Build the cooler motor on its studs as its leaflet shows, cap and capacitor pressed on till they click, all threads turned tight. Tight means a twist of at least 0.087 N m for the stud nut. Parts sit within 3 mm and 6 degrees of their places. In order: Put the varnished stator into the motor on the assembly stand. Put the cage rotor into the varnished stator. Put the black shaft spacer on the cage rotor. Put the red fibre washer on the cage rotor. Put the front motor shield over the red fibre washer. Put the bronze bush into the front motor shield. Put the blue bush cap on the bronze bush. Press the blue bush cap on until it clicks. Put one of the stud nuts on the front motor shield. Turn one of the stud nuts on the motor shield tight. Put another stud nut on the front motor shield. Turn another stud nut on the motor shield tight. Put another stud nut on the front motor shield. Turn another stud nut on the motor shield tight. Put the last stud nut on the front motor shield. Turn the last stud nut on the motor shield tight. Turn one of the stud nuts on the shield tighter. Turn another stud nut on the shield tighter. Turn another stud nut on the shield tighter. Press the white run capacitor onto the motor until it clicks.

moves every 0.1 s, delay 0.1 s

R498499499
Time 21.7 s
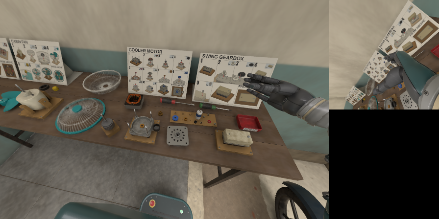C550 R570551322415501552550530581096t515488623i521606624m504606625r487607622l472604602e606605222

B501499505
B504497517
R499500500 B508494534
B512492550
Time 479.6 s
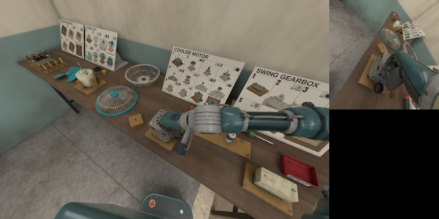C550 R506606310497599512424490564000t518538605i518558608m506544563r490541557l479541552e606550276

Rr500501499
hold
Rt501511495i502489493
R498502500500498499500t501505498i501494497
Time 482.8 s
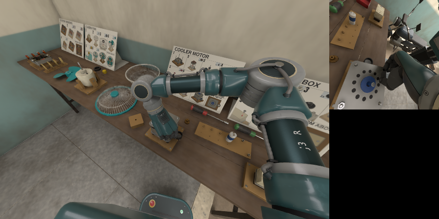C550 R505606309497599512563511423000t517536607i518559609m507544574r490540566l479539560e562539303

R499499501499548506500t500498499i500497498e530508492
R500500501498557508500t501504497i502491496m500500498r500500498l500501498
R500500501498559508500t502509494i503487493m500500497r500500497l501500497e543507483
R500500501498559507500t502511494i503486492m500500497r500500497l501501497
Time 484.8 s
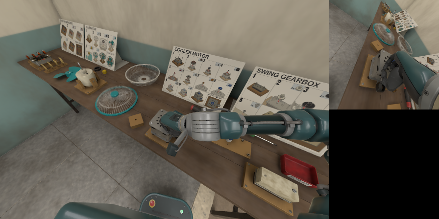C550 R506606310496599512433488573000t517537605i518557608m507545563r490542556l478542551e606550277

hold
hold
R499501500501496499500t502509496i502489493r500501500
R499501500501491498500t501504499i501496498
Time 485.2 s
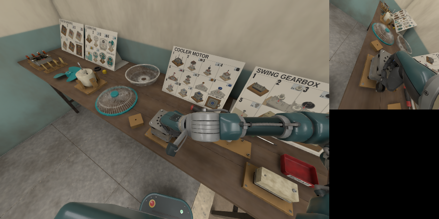C550 R506606310496599513433488573000t517537605i518557608m507545563r490542556l478542551e606553277

R499502500501480497500t500499500i500501500r500499500
R498502499501470496500r500499500
R499501499501465495500t500498500i500502500e499468498
R499500500501465495500t500497501i500503500
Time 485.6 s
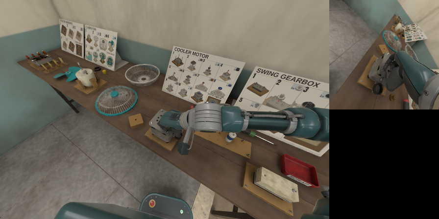C550 R505606310497599512413491548001t517536605i518558608m507545563r490542556l478542551e607549275

R498499500502466496500t500496500i500503500
R498499500502467497500t500499500e494507507
R498498500501466497500i499503500m500499502r500500502l500499501e495529509
R498499499501457495500t500500501i499501500m500499506r500500504l501498503e487539517
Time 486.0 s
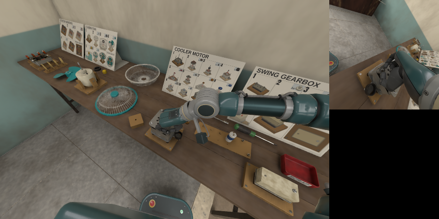C550 R505606311497599513400497501005t517533605i518562608m507545563r490542556l478542551e605542277

R497500498502448494500t500499501r500499503l501498506
R496500498502443493500m500500506r500499506l500500504
R497500498502441492500i500500499m500500506l500499502
R498499498502440492500t500499500r500499504l500500502
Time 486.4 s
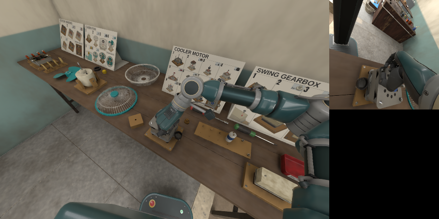C550 R505606310497599512427506432006t517532606i518563608m507544570r490541562l478540556e595553286

R498500498502440492500r500500502e453488530
R498500498503440492500r500500502e452480525
R499500498503441491500m499500501l500500501
R500501498503441491500e458479515
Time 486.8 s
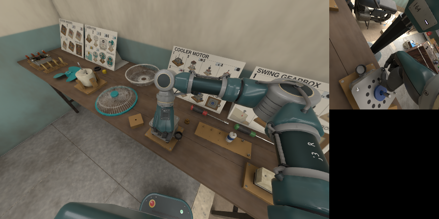C550 R504606309496599512506512401006t517532606i518563608m507544573r490540565l478540558e577550298

R500501499503443492500l501500501e461467510
R500500499502462494500e473472505
R500499499501485497500l501499501
hold
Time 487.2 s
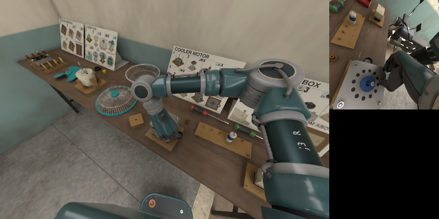C550 R505606309497599512566511426006t517532606i518563608m506544574r490540566l479540559e563540303

R500500500
Rt500502500i500498500
Rt500505500i500495500
R499500499500501500500
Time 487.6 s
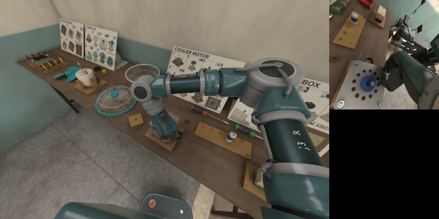C550 R505606309497599512567511426005t517533606i518562608m506544574r490540566l479539559e562540302

R499500499500504500500i500495500
R499500500500510501500i501495500
R499500500499528503500i500500499
R499500501499547506500t500501500i500500499e527509493
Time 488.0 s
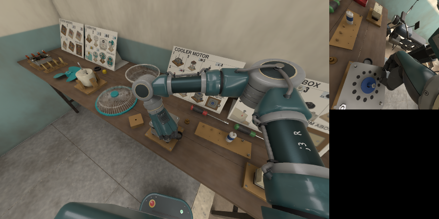C550 R505606309498599513558512419000t517537606i518558609m506544574r490540566l479539559e563540303

R499500502498557507500t501501499i501496498e537507488
R500500501498559507500i501494498m500500499r500500499l500500499
R500499501498559508500t501501498m500500498r500500498l500501498e547506478
R500499501498559508500t501502498i501494497m500500497
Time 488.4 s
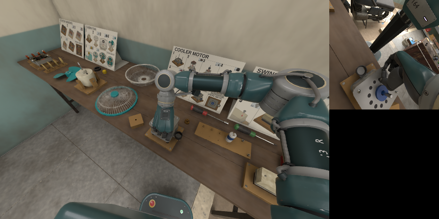C550 R505606309498599512479512403000t518537606i519558608m506544574r490540565l479539559e577543298

R500500501498560508500t501504498i501494497r500501498l500500498e548502469
R501500501498559508500t500504498i501493497m500500498r500501498l500500499
R501500501498555507500t500505498i501493497l500500499e536491469
R500500500499550506500t500506498i501492496m500500499e526479473
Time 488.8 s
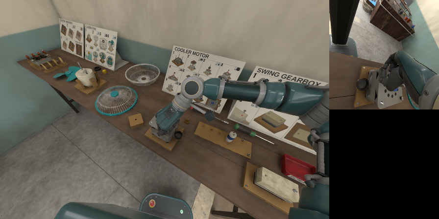C550 R505606310497599512412503452000t518537605i519558608m506544571r490541563l478540557e595543286

R500500500499544505500t501506497m500500499r500500499e515471479
R500501500499536505500t501507497i502491495l501500499
R500501500499530504500t501508497i502490495m500500499r500500499
R500501499499527504500t501508496i502489494r500500499e505492492
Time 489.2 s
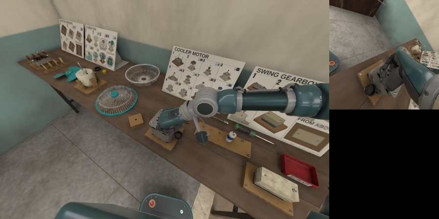C550 R505606311497599512401496510000t518537605i519557608m506544570r490541562l479540556e602533278

R500502498499527503500t501509496m500500499e511519494
R499502497499532504500e514548496
R499502498499538504500t501510495i500488492m500500499r500500499l500501499e512564499
R499501499500538504500
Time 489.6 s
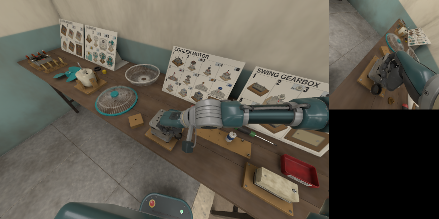C550 R505606310497599512415491552000t518537605i521557609m506544569r490541561l479540555e605539275

R499501499500524503500t502511494i499487491e498532503
Rt503512493m500500499r500501499
hold
Rt504515492i502486491l500500499
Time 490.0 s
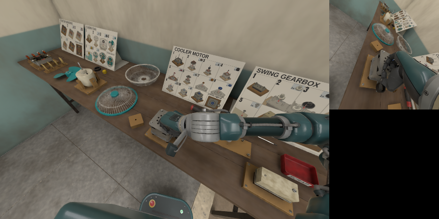C550 R505606310496599513433488574000t517536606i519556608m506544568r490542560l479541555e606554277

R500502500500499499500t502511495i502490494
R499502500500496499500t500503499i501497499l501500500
R499502499500490498500t499500500i501501500l500500501
R499502499501478496500t499499500i500502500
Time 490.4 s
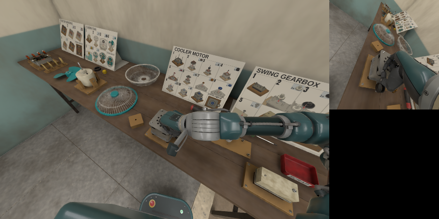C550 R505606310496599513430488571000t517535606i519556608m506544567r490542560l479541554e606553276

R499502499501469495500t499497500i500503500
R499501499501465496500t500496501i500503500e501470497
R499499500501464496500t500496500i500503500
R498498501502465496500t500499500i499503500
